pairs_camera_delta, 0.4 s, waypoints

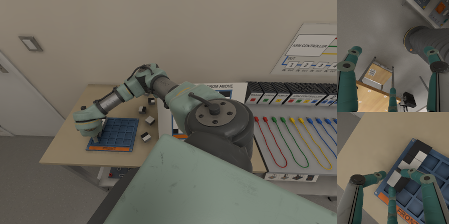R -388 103 721, -37 33 87, 93 17 33, 39, tips 0 -25 145, 27 13 146, -26 13 146. L -472 366 37, 0 64 77, 48 -68 56, 142, tips 0 82 147, 71 -41 147, -71 -41 147. Base. Head -62 50. Camera 671, 0 -64 -77

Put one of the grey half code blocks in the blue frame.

R: position x=-2 y=+1 z=+0 rotation rx=+0.0 ry=+0.0 rz=+0.0 grip=+18 thumb thumb_x=+0 thumb_y=-12 thumb_z=+1 index index_x=+6 index_y=+6 index_z=+0 middle middle_x=-7 middle_y=+6 middle_z=+0 | L: position x=+0 y=+0 z=+0 rotation rx=+0.0 ry=+0.0 rz=+0.0 | base forward=+0 left=+0 turn_left=+0.0
